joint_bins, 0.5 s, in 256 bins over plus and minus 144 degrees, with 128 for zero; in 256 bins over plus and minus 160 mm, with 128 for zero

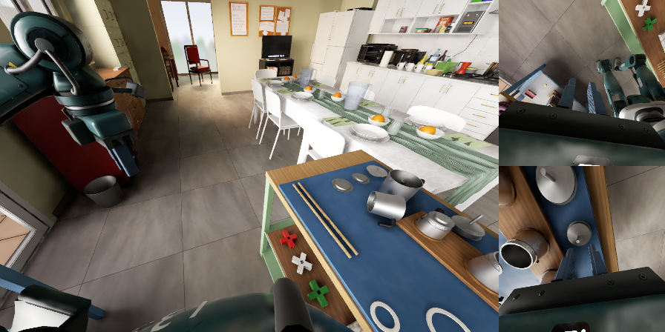R joints -57 124 2 44 -30 70 -64, 423 -668 927, -1 2 -100, 43 -90 -2, 26. L joints 97 73 -66 121 -71 116 28, 335 320 1095, -1 1 -100, -41 -91 0, 23. Torso joints 375. Base. Head 11 39. Camera 114 16 1314, 77 15 -62, 19 -98 0

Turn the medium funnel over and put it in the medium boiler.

127 128 129 127 129 128 128 61 128 128 128 128 128 128 128 54 128 128 128 128 128 128
